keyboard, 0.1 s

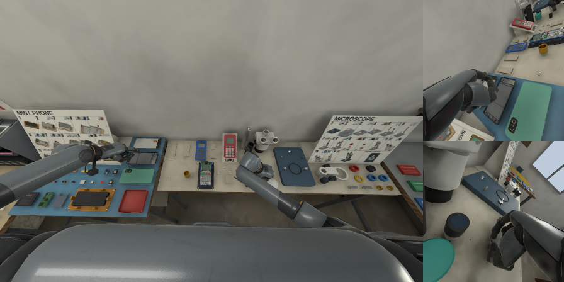R 273 755 286, -1 100 0, 100 1 -4, 1, tips 17 33 108, 25 56 109, 6 44 70, -13 40 62. L -410 616 310, 0 100 1, -58 1 -81, 0, tips 35 -77 95, 30 -110 121, 6 -40 65, -13 -37 59. Base. Camera 758, 0 83 56, 100 0 0

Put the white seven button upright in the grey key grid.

R> middle 0 0 -2 ring 0 1 -1
